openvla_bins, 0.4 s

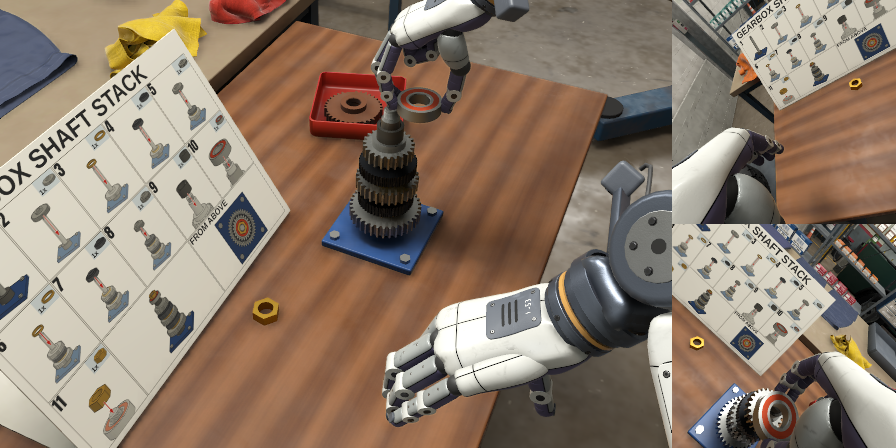R 96 -145 835, 0 73 68, -96 -18 20, 44, tips 15 16 124, 24 76 125, 6 75 125, -10 42 56, -22 42 51. L 111 139 592, 0 73 69, 99 11 -11, 96, tips 15 12 123, 21 -106 124, 4 -106 125, -13 -107 122, -28 -104 102. Base. Camera 1435, 0 -73 -69

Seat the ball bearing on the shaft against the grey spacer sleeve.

111 123 140 129 133 133 77 128 128 128 128 128 128 128 128 128 128 128 128 128 128 128 128 128 128 128 128 128 255 128 128 128 128 128 128 128 128 128 128 128 128 128 128 128 128 128 128
